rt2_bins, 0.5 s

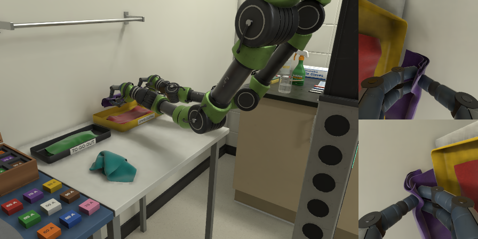R 826 -122 114, 91 -1 -42, -41 19 -89, 0, tips 0 -7 141, 12 8 145, -12 8 145. L 828 60 115, 91 -1 -42, 41 18 89, 0, tips 0 7 141, 12 -9 145, -12 -9 144. Base. Camera -179 1007 549, 51 -78 -37, -83 -56 2

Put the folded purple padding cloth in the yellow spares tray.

0 133 128 107 128 129 128 255 128 128 128 128 128 128 128 128 128 134 128 106 127 129 128 255 128 128 128 128 128 128 128 128 128 128 128 128
